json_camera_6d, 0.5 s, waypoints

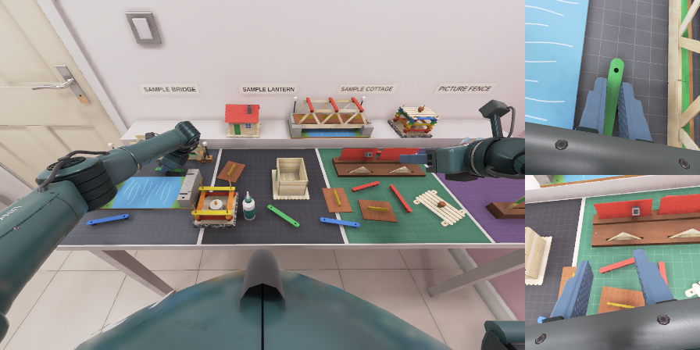R 374 -43 469, -16 -9 98, 98 -15 14, 44. L -362 -25 710, -63 49 60, 9 -73 68, 14. Base. Head 0 46. Camera 513, 0 -69 -72
{"right": {"position": [0.374, -0.043, 0.469], "rotation": [-0.130, -0.985, -0.115, 0.979, -0.145, 0.141], "gripper": 0.044}, "left": {"position": [-0.362, -0.025, 0.710], "rotation": [-0.767, -0.488, -0.416, 0.092, -0.725, 0.682], "gripper": 0.014}, "base": [0.000, 0.000, 0.000], "head": [0.000, 0.803]}

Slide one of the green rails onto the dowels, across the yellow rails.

{"right": {"position": [0.374, -0.043, 0.469], "rotation": [-0.130, -0.985, -0.115, 0.979, -0.145, 0.141], "gripper": 0.044}, "left": {"position": [-0.359, -0.038, 0.693], "rotation": [-0.767, -0.493, -0.412, 0.100, -0.725, 0.681], "gripper": 0.008}, "base": [0.000, 0.000, 0.000], "head": [0.000, 0.803]}
